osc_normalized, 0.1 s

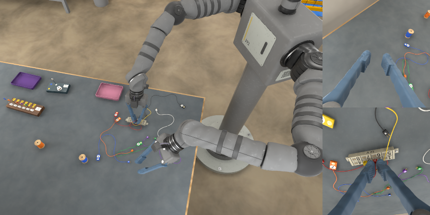R 689 32 35, 18 27 -95, -84 54 0, 3. L 730 318 186, 77 0 -64, 0 -100 0, 25. Camera 730 610 1016, -16 -52 -84, -95 31 -2

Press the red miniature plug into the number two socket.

[0.000, 0.000, -0.003, 0.000, 0.000, 0.000, 0.91, 0.000, 0.000, 0.000, 0.000, 0.000, 0.000, 0.60]
